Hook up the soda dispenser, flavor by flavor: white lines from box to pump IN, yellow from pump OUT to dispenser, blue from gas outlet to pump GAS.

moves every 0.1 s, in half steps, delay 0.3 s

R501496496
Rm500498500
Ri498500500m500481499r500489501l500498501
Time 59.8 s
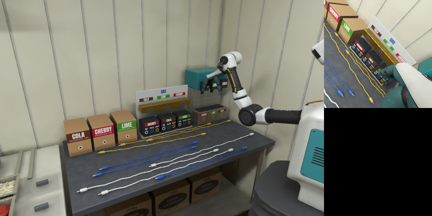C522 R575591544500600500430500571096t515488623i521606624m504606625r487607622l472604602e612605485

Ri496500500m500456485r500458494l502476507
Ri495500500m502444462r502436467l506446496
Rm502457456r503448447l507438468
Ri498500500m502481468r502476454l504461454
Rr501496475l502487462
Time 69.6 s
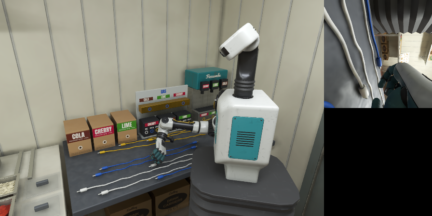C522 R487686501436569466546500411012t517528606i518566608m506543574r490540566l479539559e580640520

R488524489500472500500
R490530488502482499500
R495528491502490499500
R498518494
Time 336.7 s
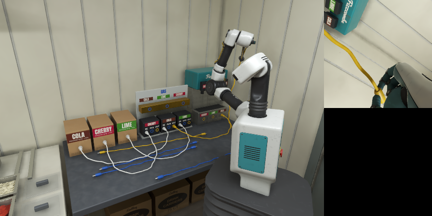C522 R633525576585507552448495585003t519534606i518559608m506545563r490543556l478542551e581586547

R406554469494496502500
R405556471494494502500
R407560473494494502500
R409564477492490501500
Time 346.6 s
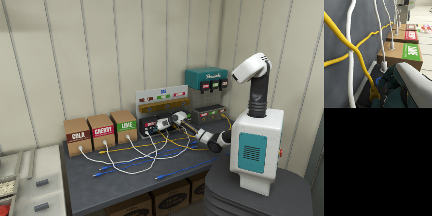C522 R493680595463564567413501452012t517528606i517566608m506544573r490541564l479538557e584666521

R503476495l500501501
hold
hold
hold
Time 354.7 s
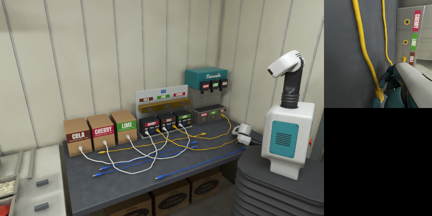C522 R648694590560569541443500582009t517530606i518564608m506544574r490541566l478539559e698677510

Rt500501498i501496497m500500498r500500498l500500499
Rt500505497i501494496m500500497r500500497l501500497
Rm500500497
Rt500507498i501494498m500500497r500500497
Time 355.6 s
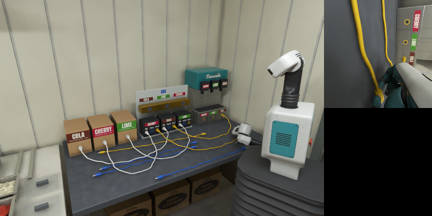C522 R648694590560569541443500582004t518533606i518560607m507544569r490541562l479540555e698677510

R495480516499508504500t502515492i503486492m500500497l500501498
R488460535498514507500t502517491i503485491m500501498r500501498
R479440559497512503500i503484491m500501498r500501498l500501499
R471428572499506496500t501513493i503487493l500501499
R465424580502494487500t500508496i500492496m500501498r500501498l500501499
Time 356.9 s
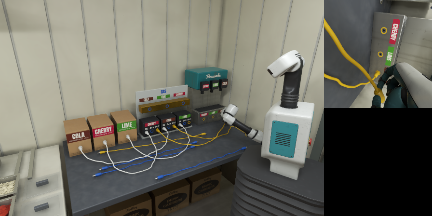C522 R632667623564555553432509573004t518534606i520559608m507545562r489543556l478542551e675673539

R457492516490460507500
R456500514490460507500
R457504510487460506500
R456506508487460506500
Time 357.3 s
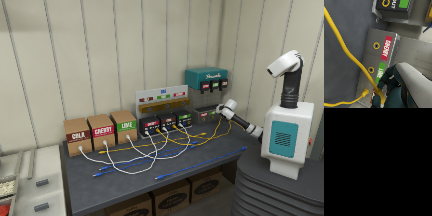C522 R622663631550557565416513553004t519534606i519559608m507545562r489543556l478542551e673669546

R458508507488460508500
R463512503490460507500
R469514501490460507500
R473514500490460507500
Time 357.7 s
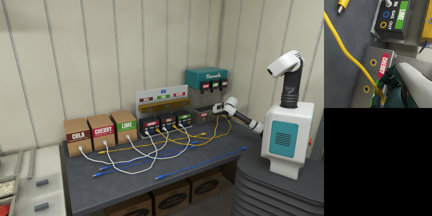C522 R613665633529564571405513527004t519534606i519559608m507545562r489543556l478542551e677664550

R475516500490460507500
R478518497492460507500
R482520495492460507500
R484522497492460507500
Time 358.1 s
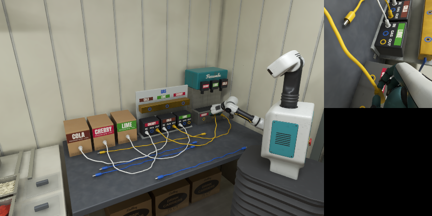C522 R606668635507570571400510500004t519534606i519559608m507545562r489543556l478542551e683658555

R483524499490460507500
R478530505490462507500
R474536510492466507500
R475538514495476504500
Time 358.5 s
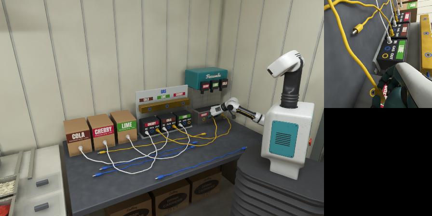C522 R601674634485573566404505473004t519534606i519559608m507545562r489543556l478542551e687653558

R478532517499488503500
R489518512
R497506503
hold
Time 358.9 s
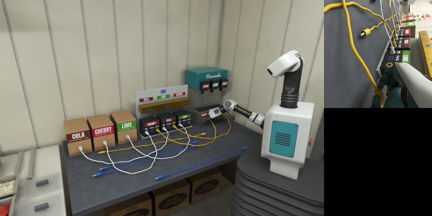C522 R596681637470576558411500454004t519534606i519559608m507545562r489543556l478542551e680653560

hold
hold
hold
R501494497
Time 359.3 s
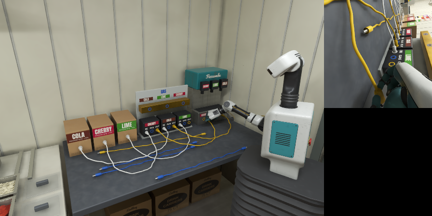C522 R595683638469575558411500453004t519534606i519559608m507545562r489543556l478542551e677654560

hold
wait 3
R498498501497498499500
R495500504497498497500
R493500504497498497500
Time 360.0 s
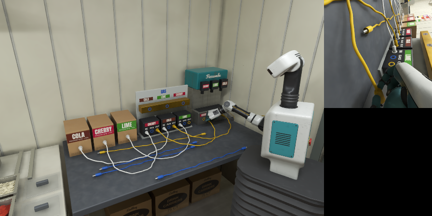C522 R595683638469575558411500454004t519534606i519559608m507545562r489543556l478542551e677654560

R493500504497498497500
R495500506495496497500
R495500504495496497500
R495502504495498497500
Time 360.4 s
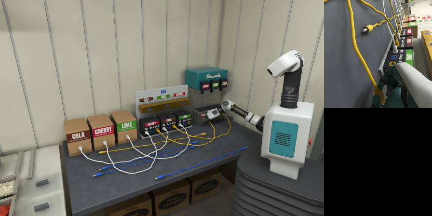C522 R594684639470577556412500453004t519534606i519559608m507545562r489543556l478542551e673654560

R495500504497498497500
R494498506
R495496506
R495496506
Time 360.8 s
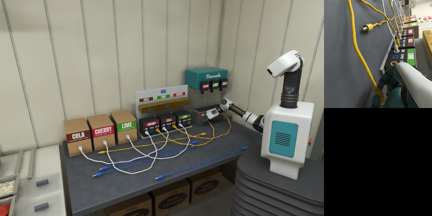C522 R593685641470579553413500451004t519534606i519559608m507545562r489543556l478542551e669654562

R497494505t501516491
R495494506
R496492508
R496494508
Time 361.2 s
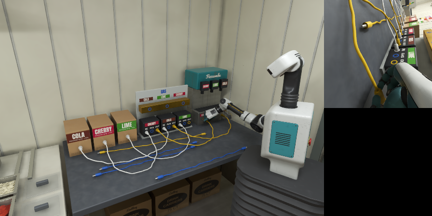C522 R592685642470580552413501450004t519534606i519559608m507545562r489543556l478542551e665653563

R496494508
R494494508
R501498496
R504496492
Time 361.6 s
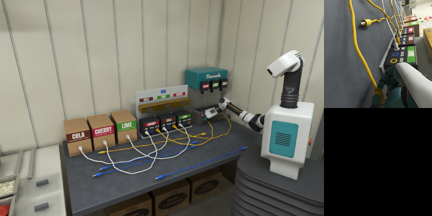C522 R591685644470580552413501450004t519534606i519559608m507545562r489543556l478542551e662652563

hold
hold
hold
hold
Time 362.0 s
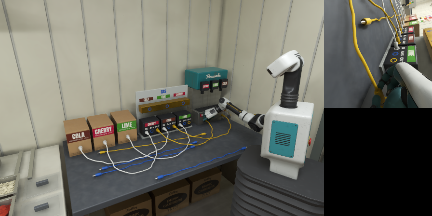C522 R591685644470580552413501450004t519534606i519559608m507545562r489543556l478542551e662652563

R500494500511500507500
R498494507521500512500
R497492511530502516500
R497492516530502514500
R494492521520502510500
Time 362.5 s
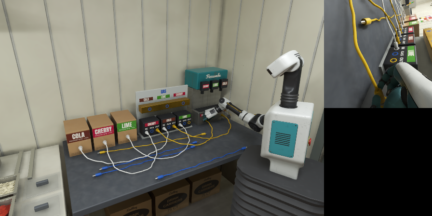C522 R591685644469579554413500450004t519534606i519559608m507545562r489543556l478542551e663652563

R492492521
Rt498515493
hold
Rt496515494i503483489
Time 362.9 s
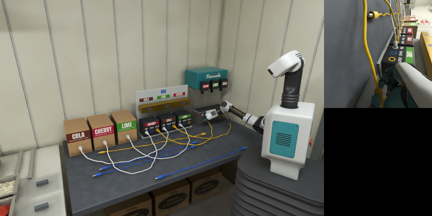C522 R590685646463566566413501450004t521534605i519559608m507545562r489543556l478542551e668655560

R499492509
hold
hold
R501492502
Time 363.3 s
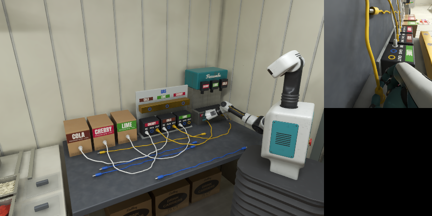C522 R590685647463565566413501451003t521534605i519559608m507545562r489543556l478542551e667655561

R501492497t499511495i503486492
R503492497t499504498i501495497
Rt500499500i500501500
R501492497t501497501i500503500
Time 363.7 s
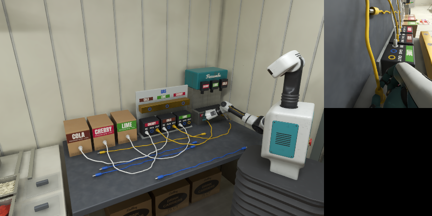C522 R590685647463565566413501451003t520534605i518559608m507545562r489543556l478542551e667655561

Rt500495501i499505500
Rt499493501i500506499m500499505r500498504l500498504
Rt498497500m500498507r500499504l500499503
Rt498499500i500501500m500498508r500498507l501498506
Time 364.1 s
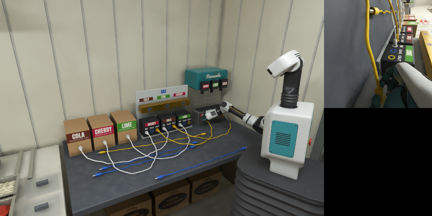C522 R590684647463565567413501451006t520533606i518561609m507545562r489543556l478542551e669655561

R501494496m500500506l501500503
R505478488500502500500m500501505r500500504l500500503
R508462481500506500500r500500502l500500502
R508450472500516500500r500500502
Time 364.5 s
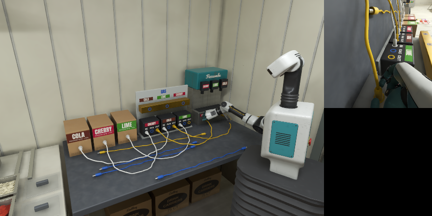C522 R590684647463565567413501451013t518528606i518567608m507543569r490541560l478540555e668655561

R504452467500528500500
R496460461500536500500r500500502l501500501
R488470456499538503500
R484480455499540503500
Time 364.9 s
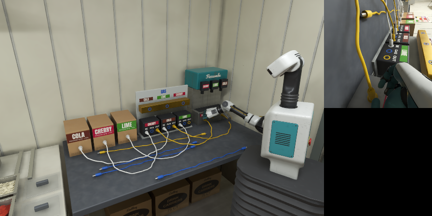C522 R591679645467565568411501455012t518528606i517566608m507544573r490541564l478540558e673655560

R482486455500540500500l500499501
R482490457500542500500
R485492459500542500500
R485494461500542500500
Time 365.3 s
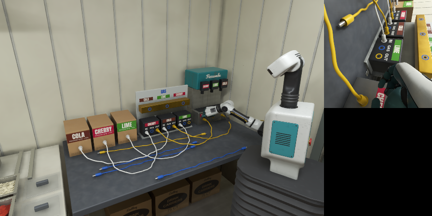C522 R590673637484565574402500479012t518528606i517566608m507544574r490540566l479540559e674662553

R486496462500540500500m500500501
R484496463500540500500
R486496462500540500500
R486496462500542500500
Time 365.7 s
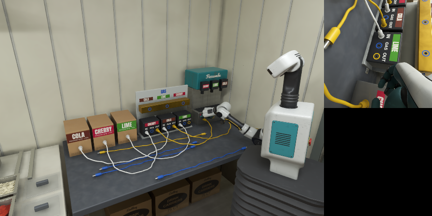C522 R588672630505566575400499507012t518528606i517566608m507544574r490540566l478539560e661672543

R486498462498542501500
R484496463498542501500
R485498465499540498500
R487498464499540498500
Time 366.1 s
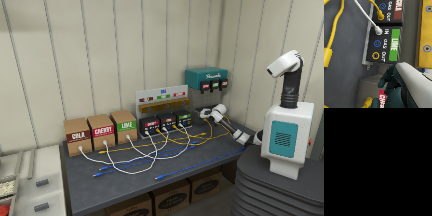C522 R586672623524567571406498534012t518528606i517566608m507544574r490540566l478539560e644676532

R486498462500540500500
R485500461500540500500
R485500461500540500500
R485506459498540501500
